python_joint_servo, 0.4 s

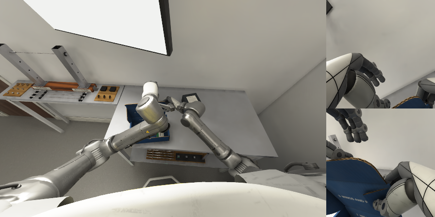R joints 8 22 -31 119 31 -49 52, 554 -35 962, 1 77 -64, 99 7 11, 3, tips 17 41 133, 26 60 134, 7 61 134, -11 60 132. L joints 31 12 -57 121 -27 -96 60, 564 -8 1083, 48 -1 -87, -87 2 -48, 38, tips 15 -26 134, 25 -80 136, 7 -80 135, -12 -80 131. Torso joints 844. Base. Head -6 53. Camera 126 -9 1534, 60 -7 -80, -11 -99 0
right.servo_j([0.146, 0.385, -0.534, 2.068, 0.535, -0.854, 0.913])
right.gripper.move(0.003)
right.move_thumb(0.017, 0.041, 0.133)
right.move_index(0.026, 0.060, 0.134)
right.move_middle(0.007, 0.061, 0.134)
right.move_ring(-0.011, 0.060, 0.132)
left.servo_j([0.546, 0.217, -1.002, 2.112, -0.472, -1.667, 1.040])
left.gripper.move(0.038)
left.move_thumb(0.015, -0.026, 0.134)
left.move_index(0.025, -0.080, 0.136)
left.move_middle(0.007, -0.080, 0.135)
left.move_ring(-0.012, -0.080, 0.131)
torso.move(0.844)
base.move(0.000, 0.000, 0.000)
head.move(-0.109, 0.923)

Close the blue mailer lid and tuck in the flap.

right.servo_j([0.149, 0.384, -0.532, 2.065, 0.535, -0.853, 0.913])
right.gripper.move(0.000)
right.move_thumb(0.019, 0.075, 0.116)
right.move_index(0.022, 0.041, 0.125)
right.move_middle(0.006, 0.053, 0.130)
right.move_ring(-0.011, 0.055, 0.129)
left.servo_j([0.496, 0.182, -0.993, 2.138, -0.386, -1.760, 1.002])
left.gripper.move(0.048)
left.move_thumb(0.012, -0.016, 0.134)
left.move_index(0.024, -0.081, 0.135)
left.move_middle(0.006, -0.081, 0.135)
left.move_ring(-0.012, -0.081, 0.131)
